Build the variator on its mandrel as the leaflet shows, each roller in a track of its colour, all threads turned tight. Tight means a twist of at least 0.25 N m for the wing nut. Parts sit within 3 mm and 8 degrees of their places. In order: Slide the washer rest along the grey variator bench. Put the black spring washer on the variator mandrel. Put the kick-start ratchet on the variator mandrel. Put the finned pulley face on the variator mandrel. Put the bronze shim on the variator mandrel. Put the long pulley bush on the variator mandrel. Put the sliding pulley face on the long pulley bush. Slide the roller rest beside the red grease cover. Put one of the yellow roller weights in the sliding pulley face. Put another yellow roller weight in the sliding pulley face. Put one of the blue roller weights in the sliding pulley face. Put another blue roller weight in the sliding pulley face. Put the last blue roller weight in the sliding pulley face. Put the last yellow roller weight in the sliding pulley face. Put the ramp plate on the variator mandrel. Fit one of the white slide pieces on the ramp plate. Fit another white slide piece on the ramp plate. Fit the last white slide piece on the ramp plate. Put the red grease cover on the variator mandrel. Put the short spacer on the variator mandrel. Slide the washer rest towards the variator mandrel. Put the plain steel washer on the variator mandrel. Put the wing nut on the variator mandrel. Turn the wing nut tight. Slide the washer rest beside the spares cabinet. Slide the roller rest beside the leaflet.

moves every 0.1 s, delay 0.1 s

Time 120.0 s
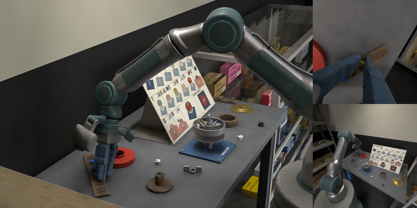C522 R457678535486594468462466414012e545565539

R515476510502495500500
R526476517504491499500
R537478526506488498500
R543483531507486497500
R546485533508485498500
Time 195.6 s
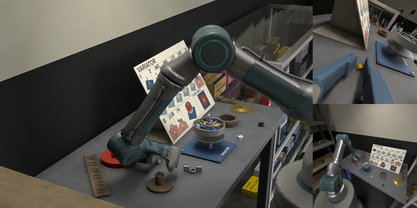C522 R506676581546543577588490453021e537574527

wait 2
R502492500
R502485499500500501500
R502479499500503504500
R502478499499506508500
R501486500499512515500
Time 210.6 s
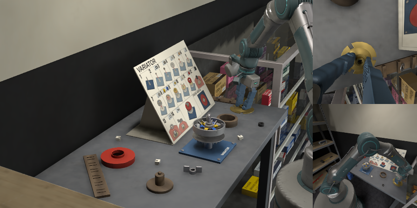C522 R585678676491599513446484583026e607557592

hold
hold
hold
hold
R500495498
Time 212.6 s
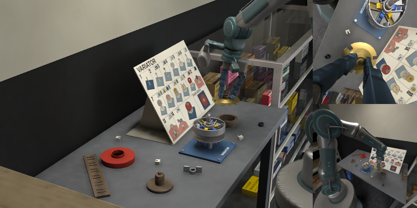C522 R557646620485599504403485521021e608533549

R476483448499476500500
R475488448499479500500
R476495449499483500500
R478501453499485501500
R482504461499487501500
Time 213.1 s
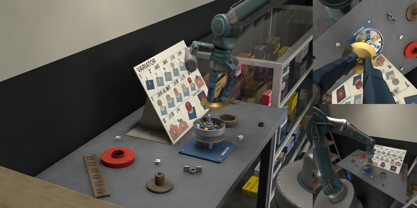C522 R545641595485599499402485485021e611530536

R487504473499490501500
R493503485499494500500
R498501494
hold
hold
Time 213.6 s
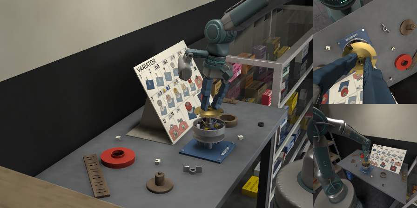C522 R540643585485599496405484473021e610529533

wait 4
R501498500
hold
hold
hold
R502501500500505501500
R502503500499510501500
R502506500
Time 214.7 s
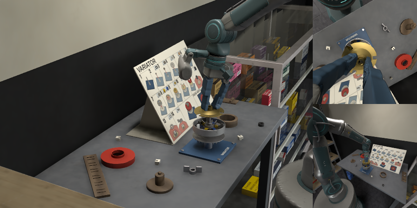C522 R540643585484599496404484476021e610529533

R501508500
R501510499
R501511499
R500514499
R500515500500501500500
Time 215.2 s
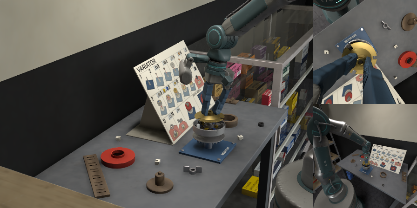C522 R540648585484599496403483482021e609530535

R501513500
R501508499
R501503499
hold
hold
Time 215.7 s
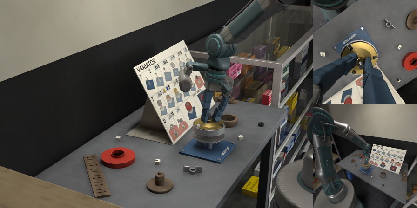C522 R540654585484599496403483483021e606530538

R501499500500499500500
R501499499500498500500
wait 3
R501499500500500500510
R501499500500500500505
hold
hold
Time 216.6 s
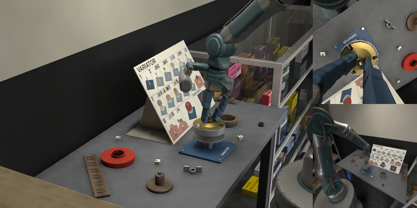C522 R540654585484599496403483481021e606530538

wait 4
R501499499
hold
hold
R500492499
R500484499
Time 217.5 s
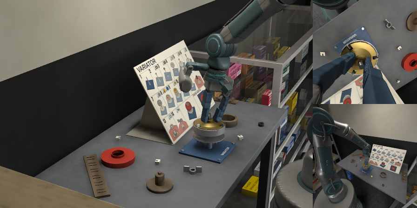C522 R540654585484599496403483481026e606530538

R505473500
R512470501500499500500
R528483505500497501500
R542504508500495502500
R547522514500495502500
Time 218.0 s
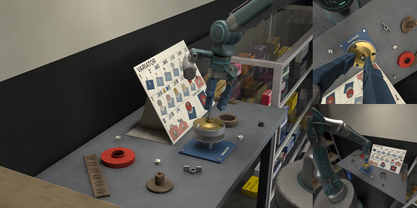C522 R545643586483599496404483479026e613529532

R543531518500495501500
R534538524500496500500
R528541527500496500500
R523540527501497500500
R521537524501497500500
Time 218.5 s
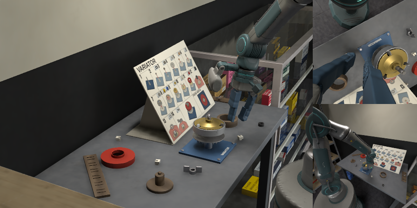C522 R565659596480598493406479471026e612530541

R516528517501498500500
R510518511
R505508505501499500500
hold
hold
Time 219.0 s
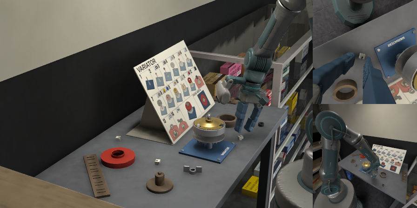C522 R572672604480598493408478468026e608534554

hold
hold
R498503498500501500493
R496507497
R496512497
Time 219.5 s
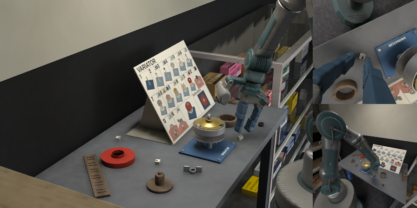C522 R571673604480598493408479468026e608534555

R498513498
R499511499
R500507499
hold
hold
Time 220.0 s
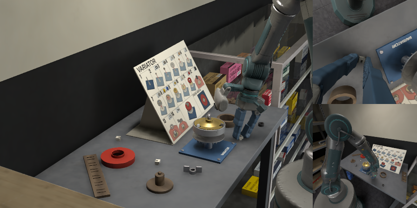C522 R570679604480598493408479468019e605536560

R500499499
hold
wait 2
R501499499500500500481
hold
hold
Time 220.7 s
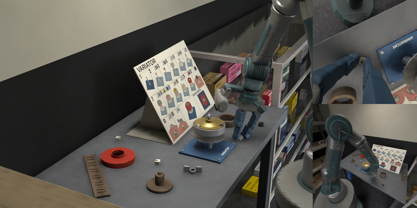C522 R570679604480598493408479468015e605537560

hold
R499494499
R499485499
R497476497501496500500
R493470493500490500500
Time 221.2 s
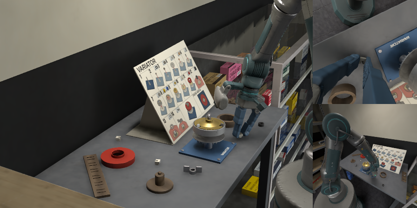C522 R570675604480598493408479468014e606536558

R486466488500480500500
R479462484500471500500
R475460481500464500500
R473458479499461500500
R473460479499461500500
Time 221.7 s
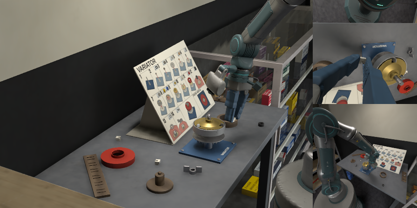C522 R560657597485598486432480430014e608532546

R474462480499461500500
R476469481499461500500
R479478483499460500500
R478490482499461500500
R474500479499462500500
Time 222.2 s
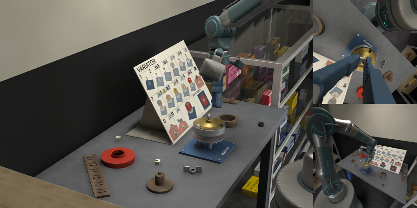C522 R548641588498598480494480402014e606531540

R473510478500465500500
R476519480500468500500
R483520484500475500500
R489516490500483501500
R495509494500490501500
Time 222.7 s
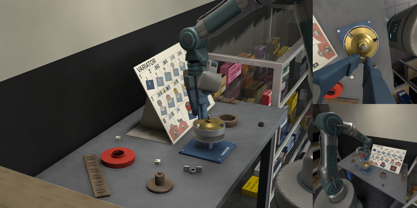C522 R536649579511598482547479414014e595534543

hold
hold
hold
hold
R501502500497500500500
R501505501496500499500
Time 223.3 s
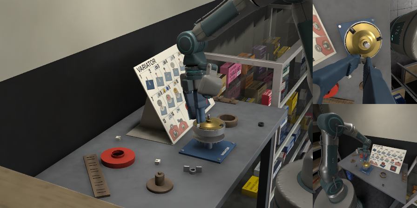C522 R535651578511598482552479417014e593535543

R501507501497500499500
R501506499
R501505498
R500505499
hold
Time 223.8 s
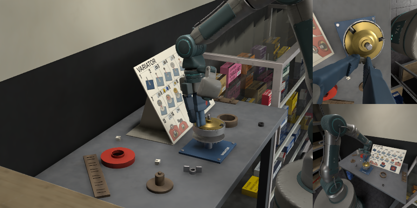C522 R535654578512597479552475418014e590536546

hold
hold
hold
R501499499500500500510
R501499499500500500503
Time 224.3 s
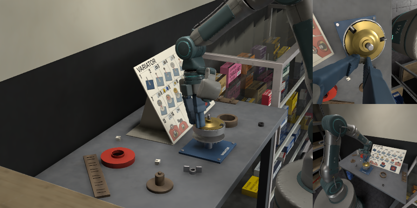C522 R535655578512597479552476418014e590536546

hold
R502499499
hold
hold
hold
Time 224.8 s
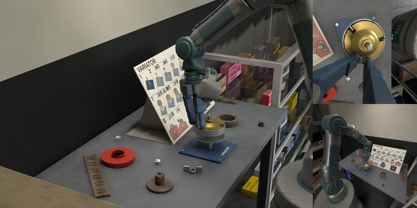C522 R535655578512597479552475418017e590536546

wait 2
R501499498
R502499498
R503498497
hold
R502499498
hold
